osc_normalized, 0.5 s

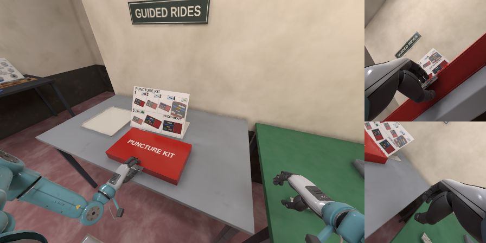R 422 -225 163, 29 8 -95, 92 25 30, 41, tips 15 19 125, 21 75 126, 4 75 125. L 389 357 52, 78 -3 -62, -62 2 -79, 34, tips 15 -22 124, 21 -71 125, 4 -71 125. Base. Head 19 37. Camera 143 29 598, 75 26 -61, 33 -94 0

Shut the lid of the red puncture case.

[0.000, 0.000, 0.000, 0.000, 0.000, 0.000, 0.15, 0.000, 0.000, 0.000, 0.000, 0.000, 0.000, 0.000, 0.000, 0.000, -0.405, 0.011, 0.209, 0.000, 0.000, 0.000, -0.47, -0.001, 0.098, 0.000, 0.000, -0.102, 0.000, 0.000, -0.096, 0.000, 0.000, 0.000, 0.000, 0.000, 0.000]
